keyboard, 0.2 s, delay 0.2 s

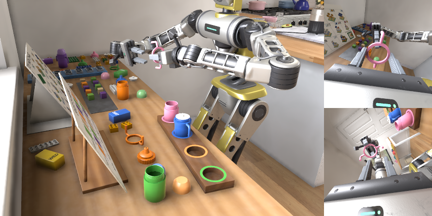R -81 315 1222, 66 1 -75, 20 96 18, 34. L -8 282 1122, -56 20 80, 81 -5 58, 63. Base. Camera 543, 0 42 91, 100 -1 0

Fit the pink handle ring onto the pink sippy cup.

L> d7 f18 s13 k11 e3 l5 x10
